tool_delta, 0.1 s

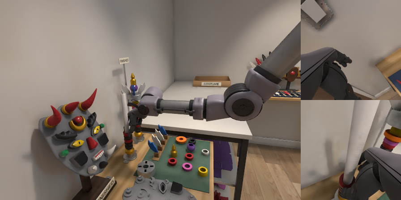R -128 364 675, -37 90 -21, -38 6 92, 21, tips 15 20 124, 22 67 126, 5 45 63, -12 43 56, -28 40 51. L -323 218 -52, 0 100 0, 94 0 -34, 96, tips 15 12 123, 26 -105 124, 5 -106 125, -16 -106 122, -40 -102 103. Base. Camera 500, -2 30 95, 100 6 0

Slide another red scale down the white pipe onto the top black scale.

R500500500500499500485t502511498i499487496m500500500r500500500l500499501 L500500500 B500500500
